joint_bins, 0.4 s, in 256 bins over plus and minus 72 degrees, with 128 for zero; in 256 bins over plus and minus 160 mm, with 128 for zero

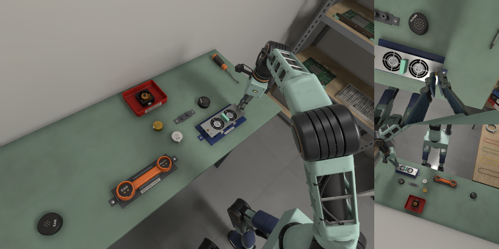R joints -5 41 -56 88 -145 -70 -81, 486 -275 56, 0 0 -100, 42 -91 0, 8. Torso joints 254. Base. Camera 366 335 722, 27 -47 -84, -71 -68 15

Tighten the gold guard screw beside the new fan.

120 137 111 129 142 121 208 0 128 128 128 128
